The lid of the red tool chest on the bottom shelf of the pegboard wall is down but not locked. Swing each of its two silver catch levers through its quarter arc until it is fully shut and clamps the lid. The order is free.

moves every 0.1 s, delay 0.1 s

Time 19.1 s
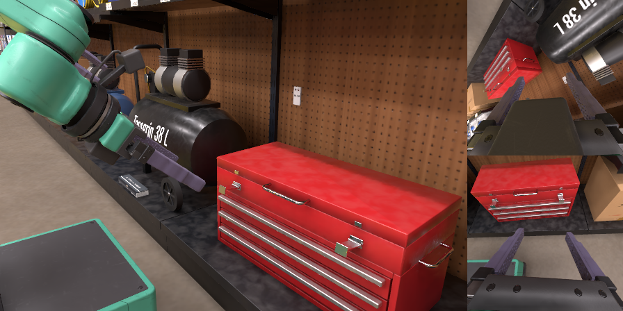C518 R482548379561564547553511416080e395455358 L402528528573564524496469595080e343464446

hold
R500501500 L500501500
R500505500e500505500 L500505500e500505500
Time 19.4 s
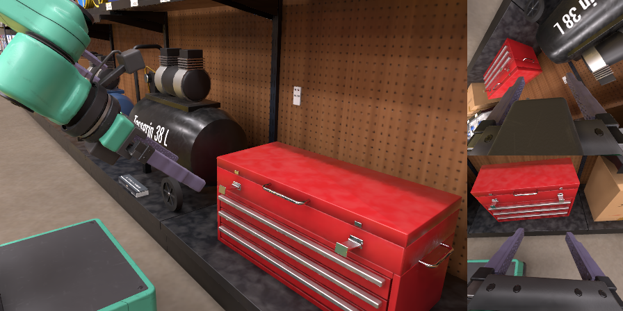C518 R482548379561564547553511416080e395455358 L402528528573564523496469595080e343464446

R500510500e500510500 L500510500e500511500
R500514500e499515500 L500515500e500516500
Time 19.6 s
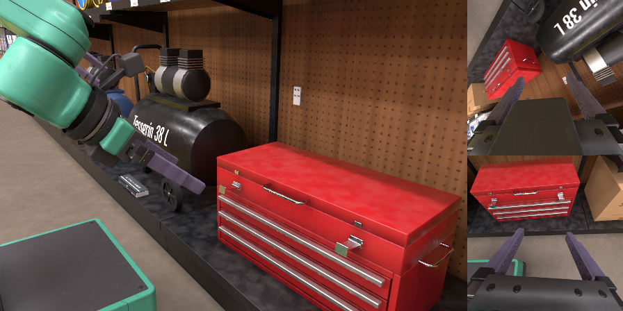C518 R482550379561564547553511416080e395456358 L402530528573564523496469595080e343465446

R500519500e500519500 L500519500e500519500
R500523500e502523501 L500523500e500521501
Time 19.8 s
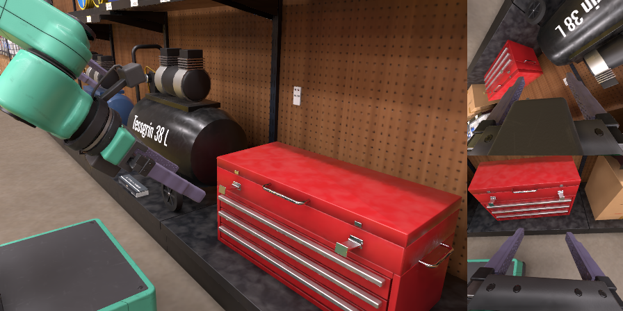C518 R482552379561564547553511416080e395459358 L402533528573564523496469595080e343468446

R501526500e503524501 L500525500e501522502
R500523500e501522500 L500523500e501522501
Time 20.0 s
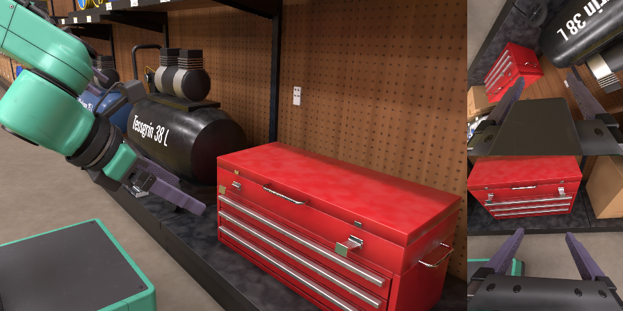C518 R482557379561564547553511416080e395464359 L402538528573564523496469595080e343473446

R500522500e500522500 L500522500e500522500
R500521500e500522500 L500521500e500522500
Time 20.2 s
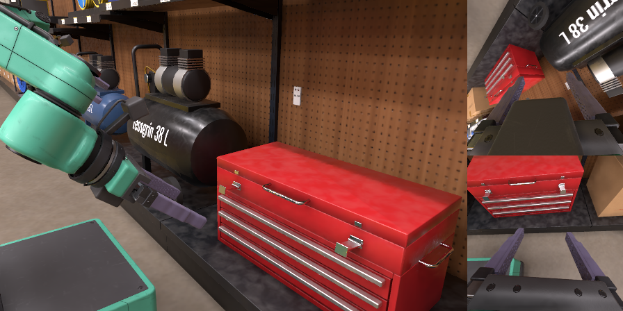C518 R482564379561564547553511416080e396469359 L402544528573564523496469595080e343477446

R501521500e500522500 L500521500e500522500
R500521500e500521500 L500521501e500522500
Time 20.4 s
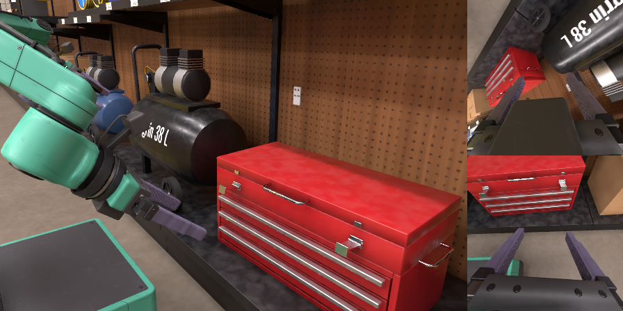C518 R482567379561564547553511416080e396474359 L402548528573564523496469595080e343482446

R500522500e500521500 L500522500e500521501
R500521500e500520500 L500521500e500521500
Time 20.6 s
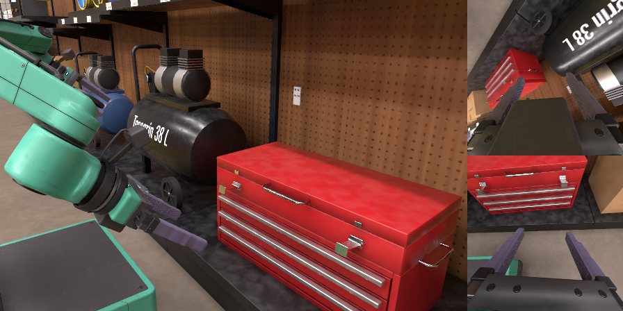C518 R482573379561564547553511416080e396479359 L402554528573564524496469595080e343487446

R500520500e500521500 L500521500e500521500
R500520500e499520500 L500520500e500521500
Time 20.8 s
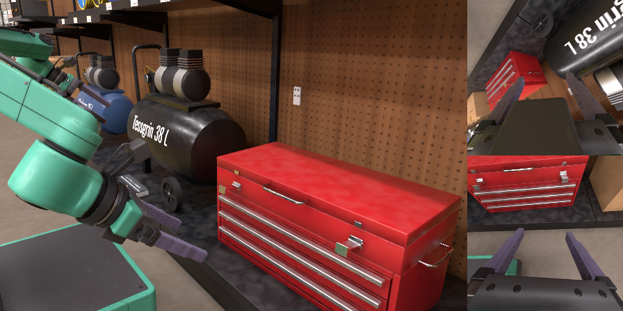C518 R482578379561564547553511416080e396483359 L402558528573564523496469595080e343491446

R500520500e500521500 L500520500e500521500
R500521500e500521500 L500521500e500521500
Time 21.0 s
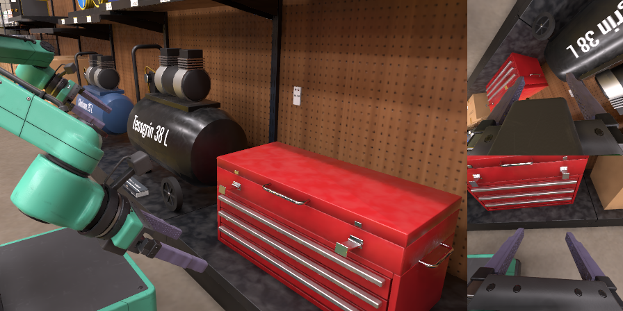C518 R482582379561564547553511416080e396488359 L402563528573564523496469595080e343496446

R500521500e500521500 L500521500e500521500
R500520500e500521500 L501520500e500521500
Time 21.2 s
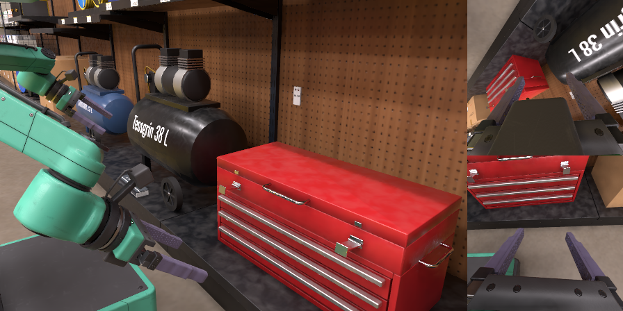C518 R482587379561564547553511416080e396492359 L402567528573564523496469595080e343500446

R500521500e500521500 L500521500e500521500
R500521500e500521500 L500521500e500521500
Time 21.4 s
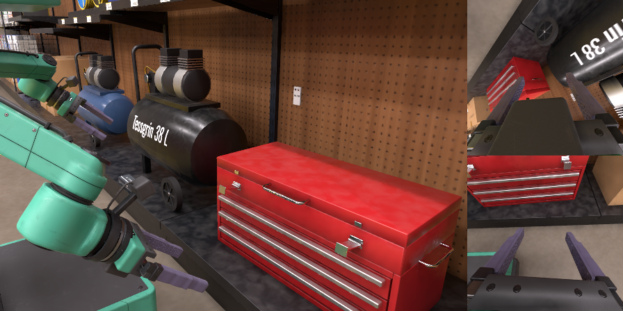C518 R482591379561564547553511416080e396497359 L402572528573564523496469595080e343505446

R500520501e500520499 L500520501e500521500
R500520500e500520500 L500520500e500521500
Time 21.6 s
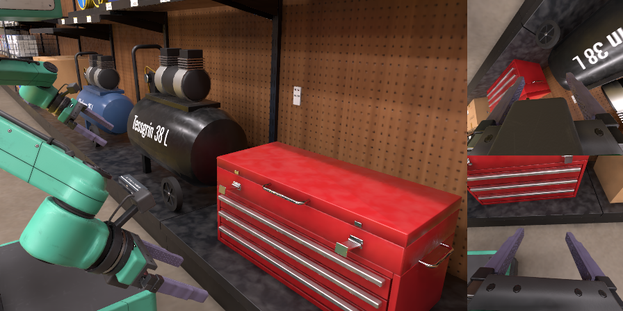C518 R482595379561564547553511416080e396501359 L402575528573564523496469595080e343510446

R500520500e500521500 L500520500e500521500
R500518500e499520499 L500518500e499520499
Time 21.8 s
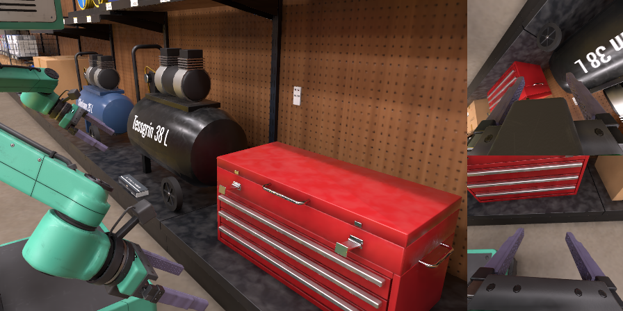C518 R482600379561564547553511416080e396506359 L402581528573564523496469595080e343514446

R500514500e497517498 L500514500e499519498
R500509500e498511499 L500509500e499513499
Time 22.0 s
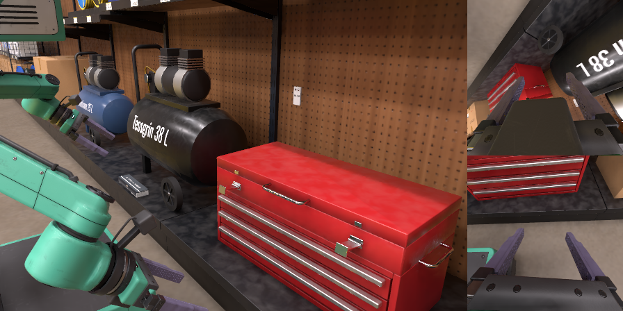C518 R482603379561564547553511416080e395510359 L402584528573564524496469595080e343518446

hold
hold
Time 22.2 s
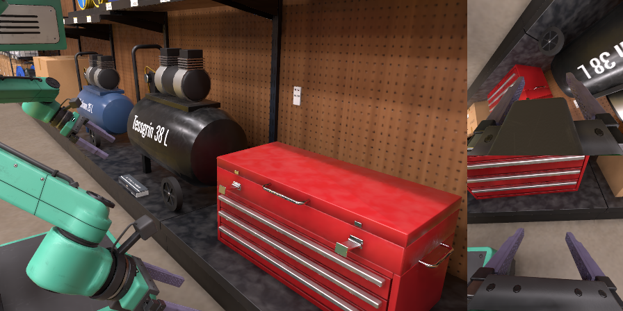C518 R482606379561564547553511416080e395513358 L402586528573564524496469595080e343522446

hold
hold
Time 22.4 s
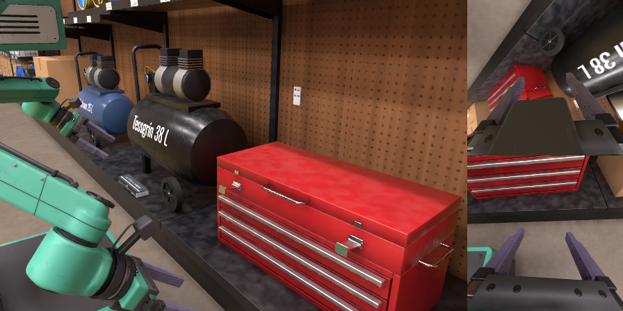C518 R482605379561564547553511416080e395513358 L402586528573564524496469595080e343522446

R507499501500500499500 L509502493501504504500
R514497502500500498500 L518503486503509508500
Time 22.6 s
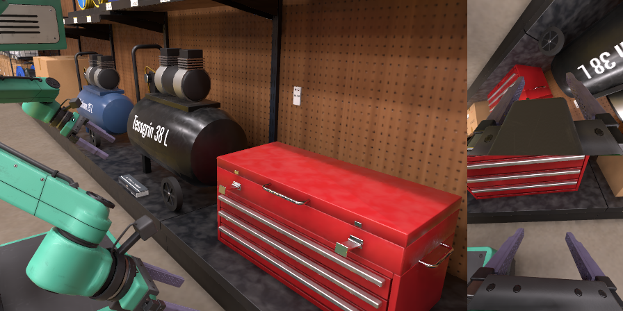C518 R482606379561564547553511416080e395513358 L402586528573564523497469595080e343522446

R522496503499501497500 L529504478506514511500
R528495504499501497500 L537504472508519513500
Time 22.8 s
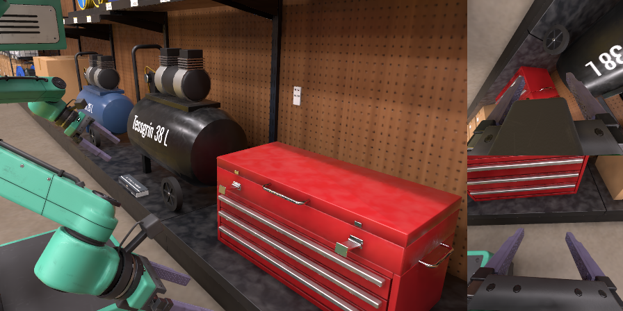C518 R486605379562563547553510416080e396514358 L407587524570569519507466594080e344522446

R530494504499501497500 L540504469508522514500
R531494504498501496500 L540504469509523513500
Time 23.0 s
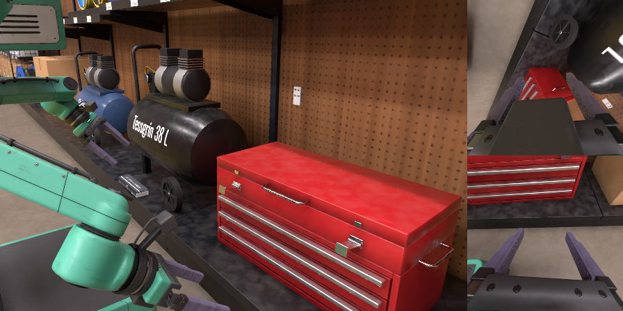C518 R492604380564562546553508416080e399515358 L415588517565575513525462589080e346523445

R530494505498501496500 L539503470509523511500
R530494505498501497460 L538502471510524510460
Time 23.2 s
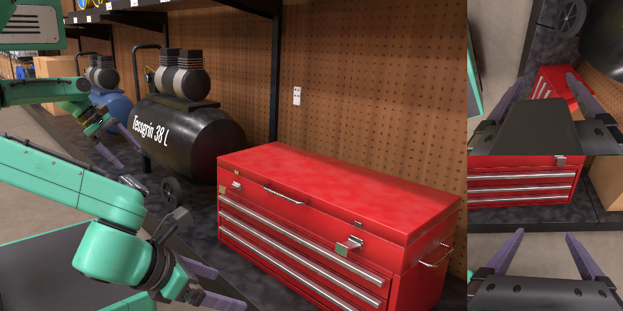C518 R497603381565561545553506415080e402517358 L422589512561579509539461583080e348524446

R529494505498501498460 L537501472510525508460
R529493506498500499460 L537501473510525507460
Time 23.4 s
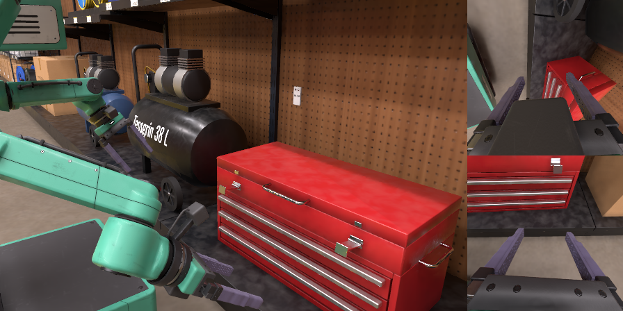C518 R505601382567560544552504415080e405519358 L432589505555584503560458568080e351526448

R529493506498500499460 L536500475511525506460
R529494506497500499460 L534500476512525505460
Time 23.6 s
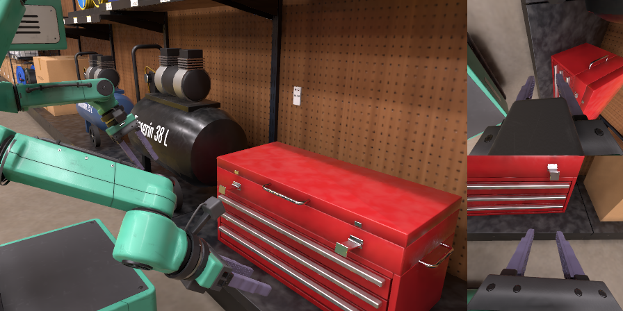C518 R510600383568560543552503415042e408522360 L438589500552586500570457557040e354528451

R528494507497500500468 L533499476513525503500
R528494508497500500500 L533498477513524502500
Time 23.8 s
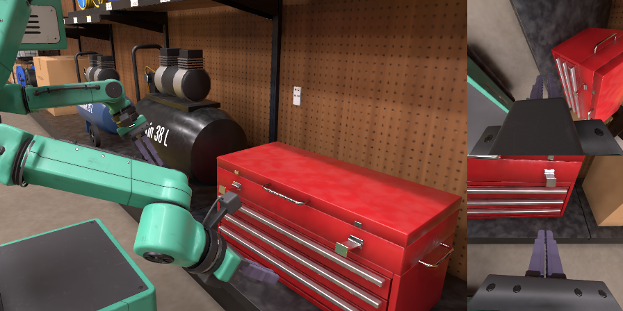C518 R518599385568560542553500415000e412524361 L448589494547588499583456533000e357529454

R528494508497499501500 L531498478513524502500
R527494509496499502500 L530497479514524502500
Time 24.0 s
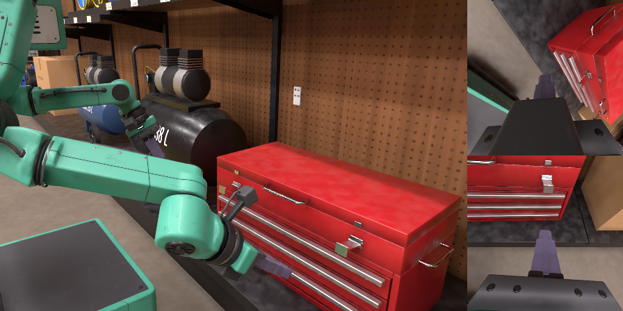C518 R524597387567561541553499415000e416526364 L455589489546589499588455513000e361531456

R527494510496499504500 L530497481515523501500
R526494511496498505500 L529497482516523500500
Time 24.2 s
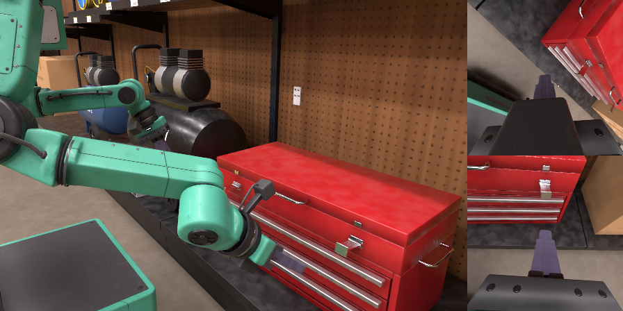C518 R530596389566564540554498416000e421528367 L461589485544590501590456492000e365532459

R524494511495497506500 L528496482516523500500
R522494512494497507500 L527495482517522500500e518501511
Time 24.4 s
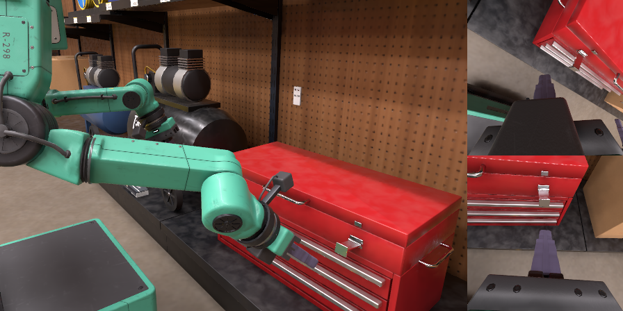C518 R536595391562568539556497417000e427530369 L468588481544590505587459472000e369532461

R519495512495496508500 L527495483517521499500
R516495511495496508500 L526495485518521499500
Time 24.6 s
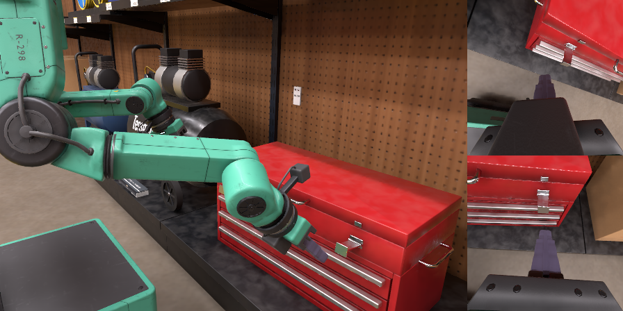C518 R540594394557573538558497418000e433530371 L474587477545589509581464453000e373532463

R512495510495496508500 L525494485519520499500
R509496510496496509500 L524494486519519499500
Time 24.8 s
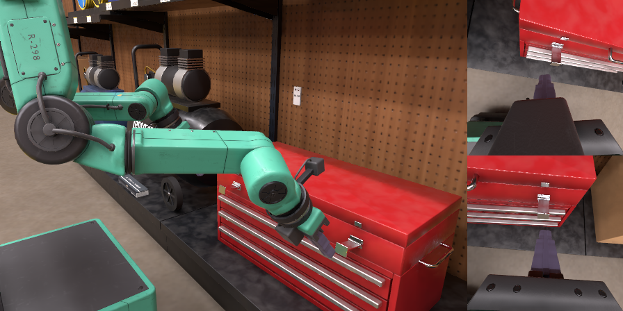C518 R543594396553576537560498420000e439530372 L478587475546588513574469440000e377532465

R506497507497497507500 L519495489516515499500
R503497505497498505500 L513496492511511499500
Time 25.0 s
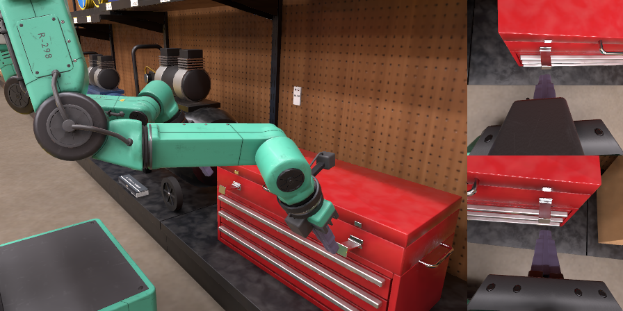C518 R546593398545582536563500422000e445529373 L485585471549585520563481424000e382532466

L506497496506506499500
R500498501
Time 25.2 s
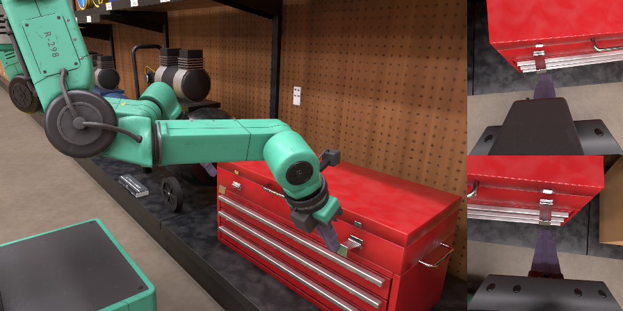C518 R546593399542584535564500423000e447529374 L487585470551583522557487419000e384531466

hold
hold
hold
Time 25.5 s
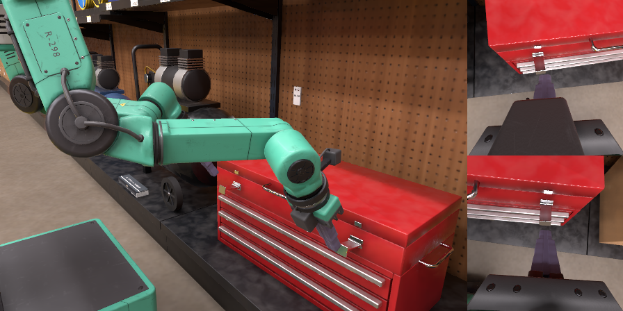C518 R546593399542584535564500423000e448529374 L487585470551583523557487419000e384531466

hold
R499498500
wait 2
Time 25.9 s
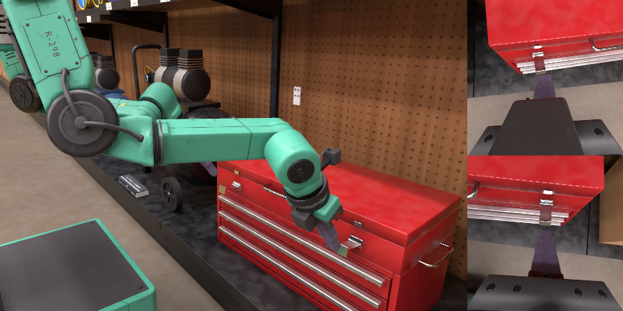C518 R546593399542584535564500423000e448529374 L487585470551583523557487419000e384531466

hold
Le501500506
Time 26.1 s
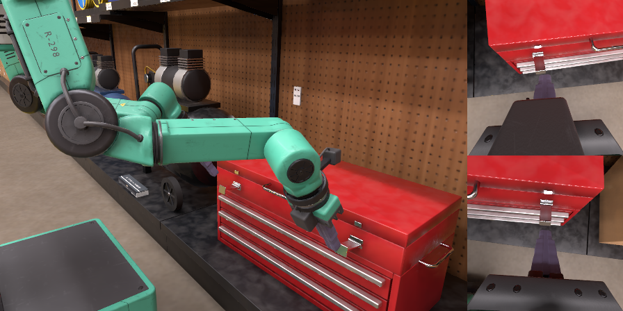C518 R546592399542584535564500423000e448529374 L487585470551583523557487419000e384531466

Le502500513
Le503499516
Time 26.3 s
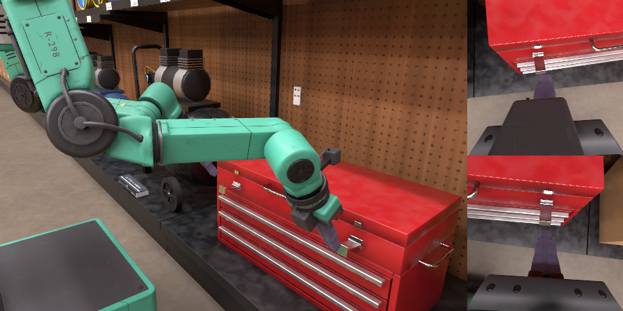C518 R546593399542584535564500423000e448529374 L487585470551583523557487419000e384531467

R499504501 L499507500
R499512501500499500500 L498520499
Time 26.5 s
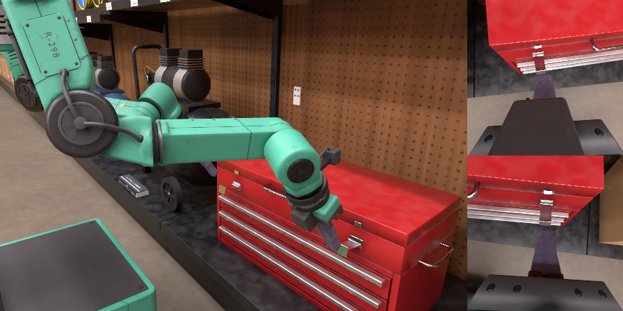C518 R546592399542584535564500423000e448529374 L487585470551583523557487419000e385531470

R500519502 L498533499
R502523502500500500500 L501539501499500500500
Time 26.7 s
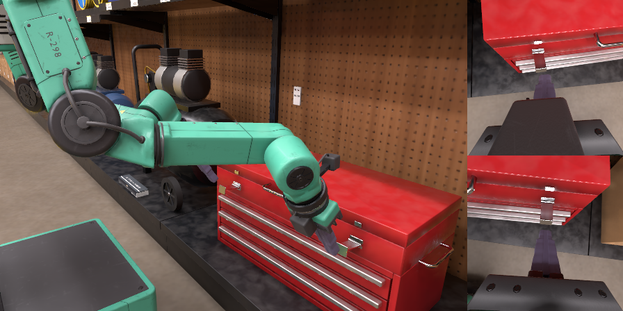C518 R546596399542584535564500423000e448529375 L487591470551583523557487419000e385531471

R504523504 L504537503
R506520505 L506531505
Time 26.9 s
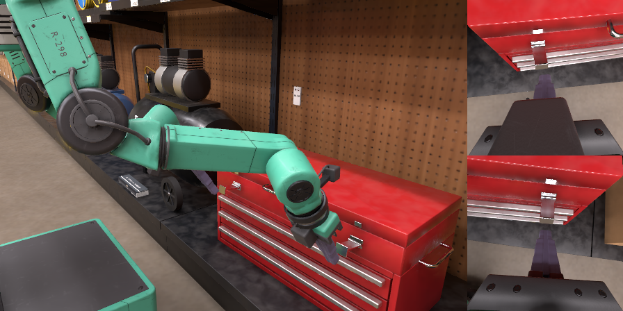C518 R547602400542584535564500423000e450528376 L487600470551583523557487419000e387531470

R507512506 L508519507
R507504507 L509506507
